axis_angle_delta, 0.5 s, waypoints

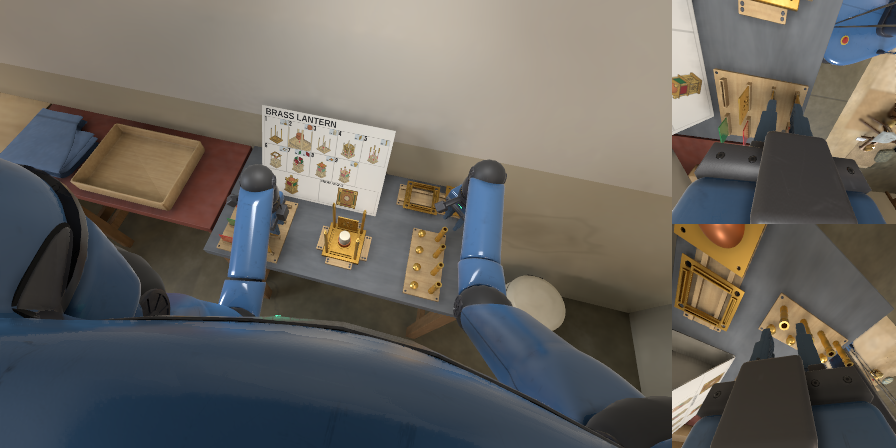R 576 -214 143, 0 0 -100, -71 -71 0, 34. L 419 280 158, 0 -1 -100, -100 0 0, 22. Base. Camera 91 16 940, 43 12 -89, 26 -97 0

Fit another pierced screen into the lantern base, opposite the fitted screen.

right position: 0.0 0.0 0.0
left position: -3.8 6.4 -3.9; rotation: 0.85 -0.29 0.44 0.2
base: 0.1 0.0 0.0
